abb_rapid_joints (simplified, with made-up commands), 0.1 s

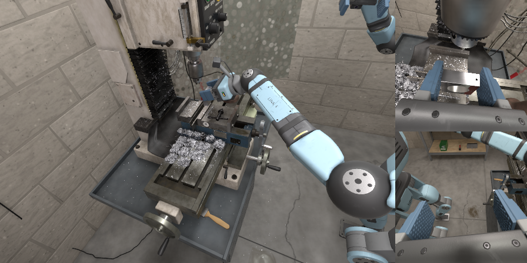R joints 31 38 -7 125 -67 87 -39, 435 -218 1292, -10 92 -39, 98 15 10, 94. L joints 64 14 -69 69 1 -54 -111, 857 73 1110, 93 0 -37, 0 -100 0, 53. Torso joints 424. Camera 563 650 1540, 39 -60 -70, -90 -42 -13
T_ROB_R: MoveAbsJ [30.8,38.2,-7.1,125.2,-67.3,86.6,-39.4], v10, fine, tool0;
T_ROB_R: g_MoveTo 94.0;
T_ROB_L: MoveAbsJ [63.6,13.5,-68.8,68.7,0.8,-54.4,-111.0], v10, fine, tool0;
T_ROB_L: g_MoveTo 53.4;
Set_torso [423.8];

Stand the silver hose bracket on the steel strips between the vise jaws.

T_ROB_L: MoveAbsJ [64.2,13.6,-68.7,64.3,1.5,-50.2,-111.7], v300, fine, tool0;
T_ROB_L: g_MoveTo 35.1;
